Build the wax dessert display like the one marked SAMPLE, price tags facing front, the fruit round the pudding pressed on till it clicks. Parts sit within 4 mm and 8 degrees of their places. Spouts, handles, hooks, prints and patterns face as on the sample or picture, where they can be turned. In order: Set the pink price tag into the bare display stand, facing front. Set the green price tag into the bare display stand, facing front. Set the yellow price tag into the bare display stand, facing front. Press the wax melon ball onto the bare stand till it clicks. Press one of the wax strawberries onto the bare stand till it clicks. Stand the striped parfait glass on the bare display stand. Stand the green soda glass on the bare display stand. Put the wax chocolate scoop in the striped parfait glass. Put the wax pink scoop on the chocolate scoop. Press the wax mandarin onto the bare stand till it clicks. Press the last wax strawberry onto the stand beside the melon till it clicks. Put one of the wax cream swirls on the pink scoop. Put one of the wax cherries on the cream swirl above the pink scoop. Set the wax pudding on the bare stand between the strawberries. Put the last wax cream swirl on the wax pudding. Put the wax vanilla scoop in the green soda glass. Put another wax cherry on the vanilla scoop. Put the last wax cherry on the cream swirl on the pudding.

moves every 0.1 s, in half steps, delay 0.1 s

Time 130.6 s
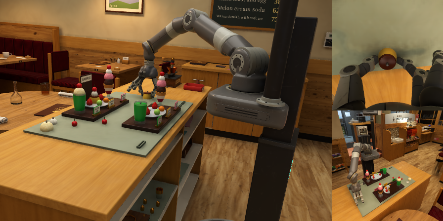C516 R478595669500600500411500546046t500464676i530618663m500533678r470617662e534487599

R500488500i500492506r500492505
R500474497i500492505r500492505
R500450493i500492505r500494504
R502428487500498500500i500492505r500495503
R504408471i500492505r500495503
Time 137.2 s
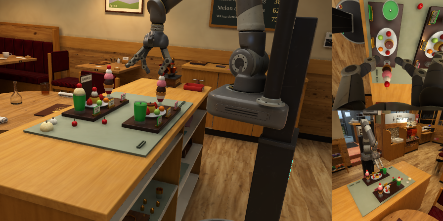C516 R489541575499600500404499529040t500467676i530622659m500530678r470625657e566428534

R505454496i500504496
R503480500i500503497
hold
hold
R500500500
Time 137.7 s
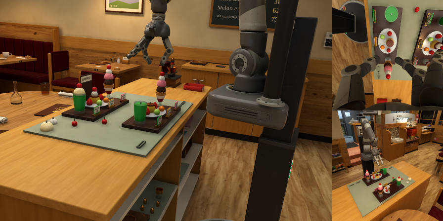C516 R490533574500600500404500530040t500467676i530621660m500530678r470625657e571427530

Ri500503497
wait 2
Ri500503497 B499500503
B498500509
Ri500503497 B497500516
Ri500503497 B496500522
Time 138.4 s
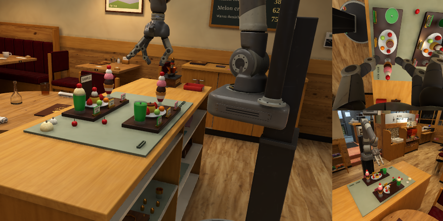C516 R489533572500600500404500528040t500467676i530619662m500530678r470625657e571427529

Ri500503497 B495500528
Ri500503497 B494500534
B493500540
Ri500505496 B492500545
R501500498 B490500551
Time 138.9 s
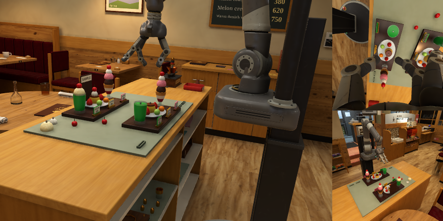C516 R486533556500600500401500515040t500467676i530616665m500530678r470625657e572427525

Ri500506495 B489499556
Ri500505496 B489499560
Ri500505496 B489499563
B488499568
R500500500 B487499572
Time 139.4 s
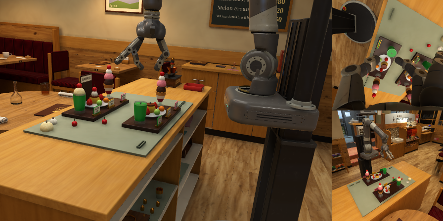C516 R485533527500600500400500491040t500467676i530623658m500530678r470625657e576427517

R501498498 B487499575
Ri500502498 B486499577
B486499579
B486499580
R500500500 B486498582
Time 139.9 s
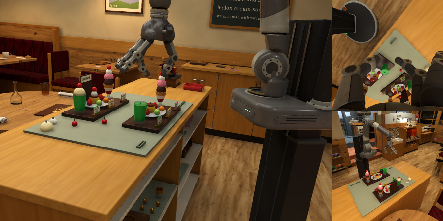C516 R495533491500600500408500462040t500467676i530623659m500531678r470625657e584427509

Ri500503497 B485498582
B485498580
B486498579
B486498579
B486498577
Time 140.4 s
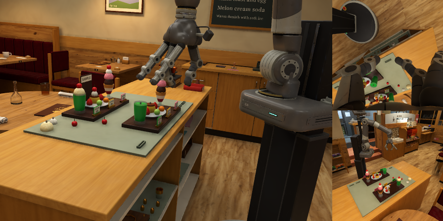C516 R516533457500600500425500434040t500467676i530622659m500531678r470625657e594427503

B487498574
B488498572
B488498569
B488498565
B489498560
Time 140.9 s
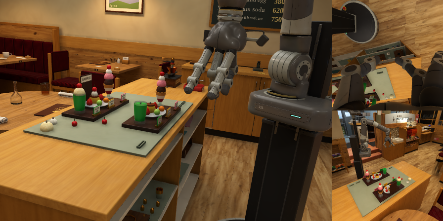C516 R542533435500600500446500416040t500467676i530622659m500531678r470625657e605427501

B491498556
B492498551
B492498547
R499500502 B493498541
B494498534
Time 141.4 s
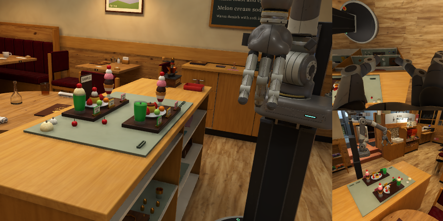C516 R565533424500600500465500407040t500467676i530622659m500531678r470625657e613427501

B496498529
B497498523
B498498518
R499500502 B499498512
B501498505
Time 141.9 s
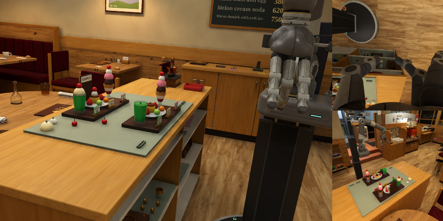C516 R575533421500600500473500404040t500467676i530622659m500531678r470625657e617427502

B509498498
R498500499 B521498491
B535499490
B546499489
B554499481
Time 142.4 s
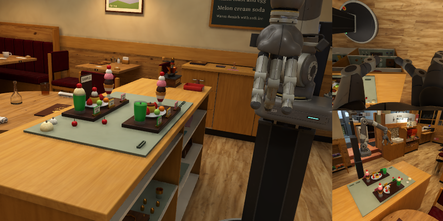C516 R564533414500600500468500405040t500467676i530622659m500531678r470625657e612427495

B558499476
R497500500 B559499474
B557499474
B552500477
B544500481
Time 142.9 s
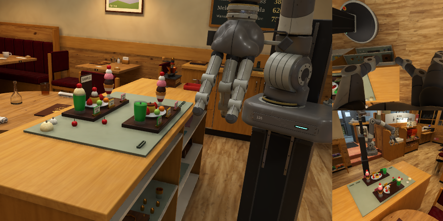C516 R535533395500600500457500410040t500467676i530622659m500531678r470625657e593427470

B534500485
R503498502 B521501491
hold
B500501495
B501501485
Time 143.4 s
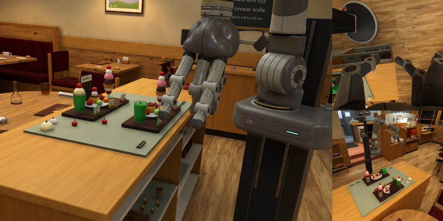C516 R523533387500600500453500412040t500467676i530622659m500531678r470625657e582427458

B503501474
B504501466
R499500502 B505501459
B507501453
B508501447
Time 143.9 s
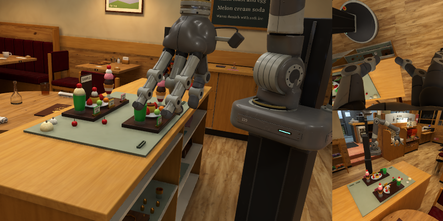C516 R512533396500600500443500418040t500467676i530622659m500531678r470625657e579427459

B508500440
R500500503 B508500434
B509500430
R499500502 B510500426
B511500423
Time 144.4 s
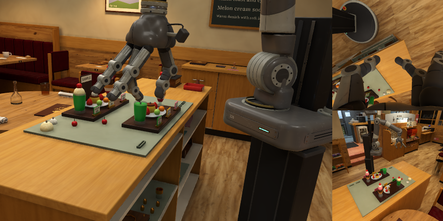C516 R490533418500600500425500434040t500467676i530622659m500531678r470625657e571427462

B511500422
B511500420
B511500420
B511500421
B510500422
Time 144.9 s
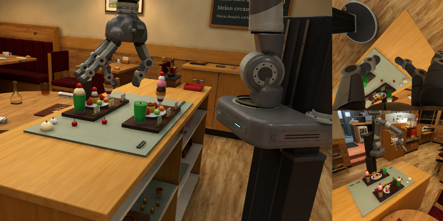C516 R472533450500600500408500460040t500467676i530622659m500531678r470625657e563427467

B510500425
B510500430
B509500435
B508500440
B508500446
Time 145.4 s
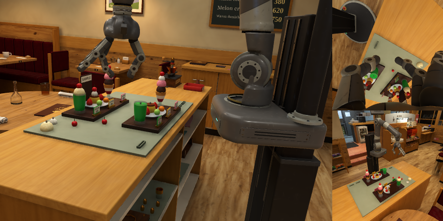C516 R465533482500600500401500486040t500467676i530622659m500531678r470625657e557427475

B507500454
R498500499 B505500462
B504500470
B503500480
R500500497 B502500489
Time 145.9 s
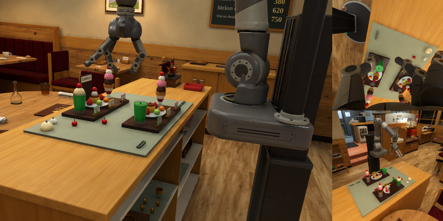C516 R465533500500600500400500501040t500467676i530622659m500531678r470625657e554427480

hold
hold
R493492503 B500500500
R484488506500498500500
R462496515500496500500
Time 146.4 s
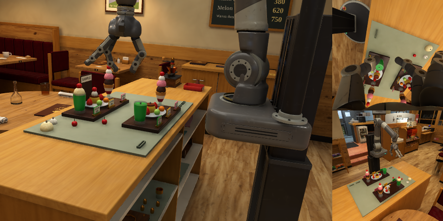C516 R464532502500600500400500503040t500467676i530622659m500531678r470625657e554427480

R439508523500494500500
R418526533500492500500
R405540538500492500500
R400548537500492500500
R400554537500490503500
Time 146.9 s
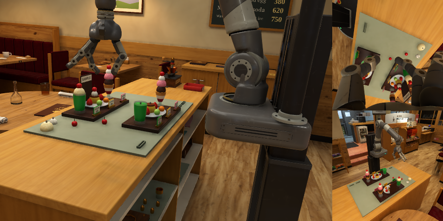C516 R443538510501600500400501496040t500467676i530622659m500531678r470625657e536432491

R402558539500490503500
R403558537500492503500
R404562535500492503500
R407566535502490504500
R407568535502490504500
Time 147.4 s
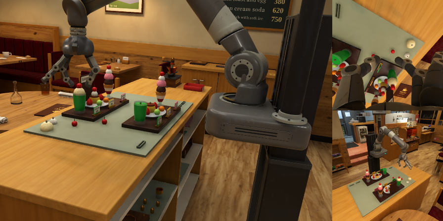C516 R416554520501600499401501487040t500467676i530622659m500531678r470625657e509449503

R410570534500492503500
R414574532500492503500
R419576531502492504500
R431574525502494504500
R445570520500496503500
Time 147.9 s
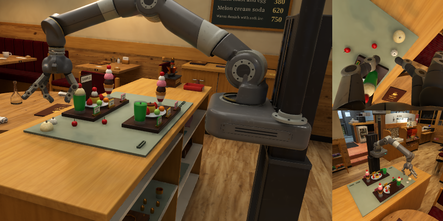C516 R393575529501600500402501480040t500467676i530622659m500531678r470625657e487477509

R464558514500496503500
R480542508
R492520504
R497508500
hold
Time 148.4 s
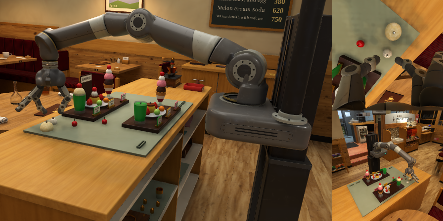C516 R386587532500600500403500478040t500467676i530622659m500531678r470625657e479496509

hold
hold
hold
hold
R500506500
R502516501
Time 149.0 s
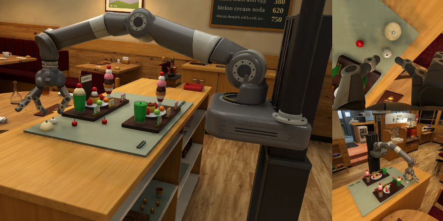C516 R386587532500600500403500478040t500467676i530622659m500531678r470625657e480496509

R500530503
R499540502
R499538502
R500530500
R500516500
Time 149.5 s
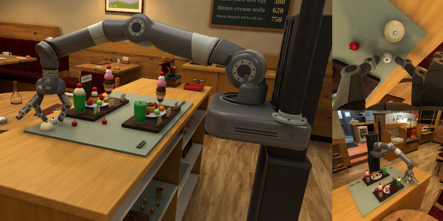C516 R386596532500600500403500478040t500467676i530622659m500531678r470625657e478500509

hold
R500500500
hold
Rt500499500
hold
Rt500503500i500502498m500497500
R500502500t500504500m500496500
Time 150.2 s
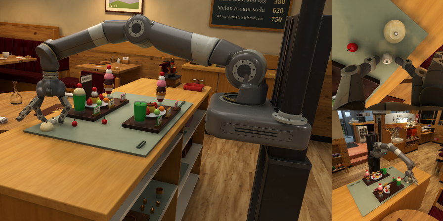C516 R386597532500600500403500478040t500467676i530622659m500531678r470625657e478501509

hold
Rt500505500i500503497m500496500
Rm500496500
Rt500505500m500496500
Rt500505500m500496500
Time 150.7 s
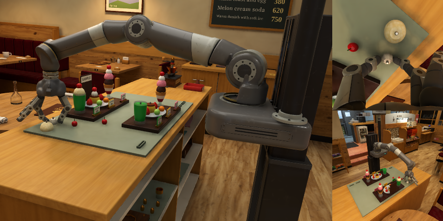C516 R386597532500600500402500478031t500470676i530621660m500525678r470625657e478501509

Rt500505500m500496501
Rt500502499m500499500
Rt500505498i500502498m500495498r500498502
Rt500507497i500498502m500491496r500494505
R498504499i500494505m500492497r500492507
Rt500508498i500492506r500492506
Ri500492506r500492506
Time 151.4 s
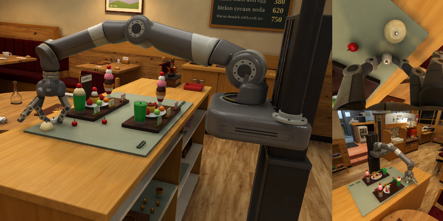C516 R386597532500600500402500478027t500472676i530618663m500522677r470620661e478501509

Ri500494504m500492498r500492506
R498502499i500495504r500492505
R498492499i500495503r500492505
R500478500i500495503r500493504
R508452506m500491497r500492504
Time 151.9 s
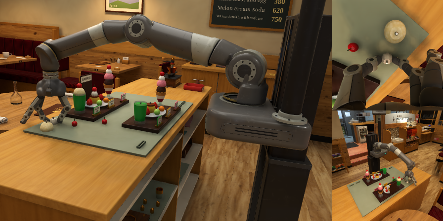C516 R386597532500600500403500478026t500473676i530608670m500522678r470607670e478501509

R519430511t500506499i500496502
R538414519r500494503e536420518
R558408526i500497502r500494503e552404524
R575414536t500506498i500496502
R588428542
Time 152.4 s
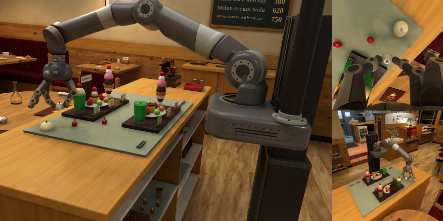C516 R394577536499600500403499478026t500473676i530602673m500522678r470598675e487482513

R595442545i500499500
R599452547500500497500i500499500
R605460549i500498501
R607468553
R607478553i500497501
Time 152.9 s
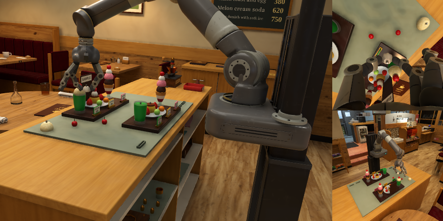C516 R421562549499600501403499478026t500473676i530598675m500522678r470595676e508457517

R608484552
R608490552
R610496553
R610504553
R607512553500500497500
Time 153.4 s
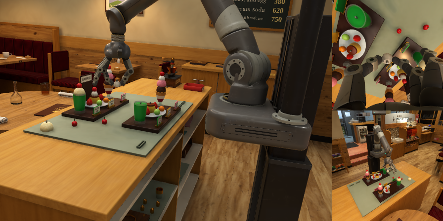C516 R451558564499600500403499477026t500473676i530595676m500522678r470595676e528445518

R605522552
R602530550
R588542542
R567550533
R539548520
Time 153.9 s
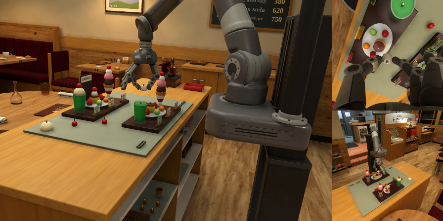C516 R479565577500600500403500477026t500473676i530595676m500522678r470595676e539441521

R518538510
R506522502
R503508500
hold
hold
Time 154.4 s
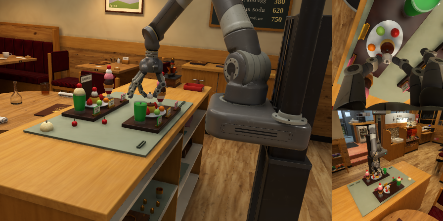C516 R485573580500600500403500477026t500473676i530595676m500522678r470595676e540443525

hold
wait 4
R501502491
R503504485499500502500
R504506483500500503500e513494499
R506508485500500503500e512496501
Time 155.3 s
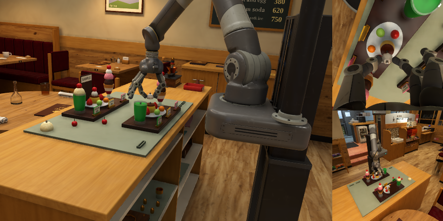C516 R485574579500600500403500477026t500473676i530595676m500522678r470595676e540443524

R504512491
R499514494
R498516499
R500516500
R501516498
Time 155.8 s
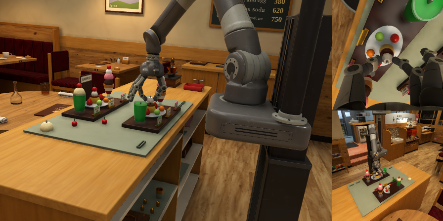C516 R486577576499600500403499477026t500473676i530595676m500522678r470595676e541443525

R500512500
R500506500
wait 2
Rt500503499m500495498
R500500500t500500501m500499500
Rt500498500m500501500
R500498500t500497500m500503500
R500490500t500496500m500504500
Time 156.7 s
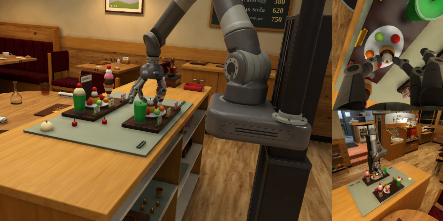C516 R486580576499600500403499477028t500472676i530595676m500523678r470595676e540444526

R497478498t500495500i500508496m500507500r500508496
R485458490t500497500i500518490r500517491
R469444481i500520488r500520488
R444444465t500491500i500518488m500510500r500519487
R422452450i500513490
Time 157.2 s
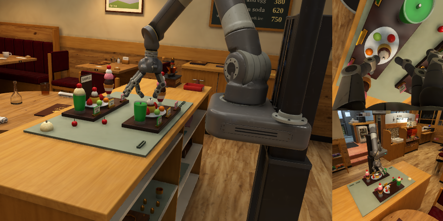C516 R483571574499600500403499477040t500467676i530611668m500530678r470610669e541441521

R408466443r500509493
R405480440i500504496
R402492438i500502498r500503497
R400498437
R400504437i500501499
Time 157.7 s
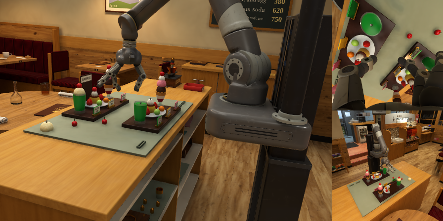C516 R458563559499600500403499478057t500459676i530623658m500539678r470623659e531442516

R402508438500500500500r500504496
R402514438
R400516437
R402520438
R403522439
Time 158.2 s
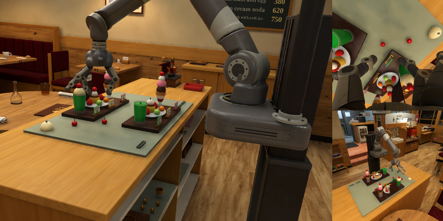C516 R430565541500600500402500478058t500459676i530624657m500539678r470622660e513451514

R405526440
R405530440
R404534442500500500500
R407538442
R418540450
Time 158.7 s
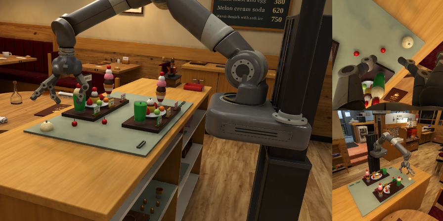C516 R403573524501600500402501478058t500459676i530624657m500539678r470622660e493469508

R434540458
R455536473
R473528486
R489516495
R498506499
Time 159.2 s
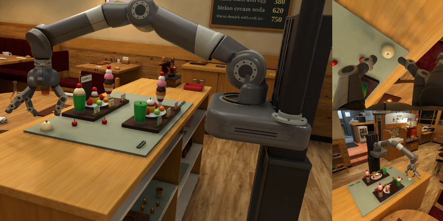C516 R387583514501600500402501478058t500459676i530624657m500539678r470622660e480487501

hold
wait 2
R500500500
hold
hold
R502508501
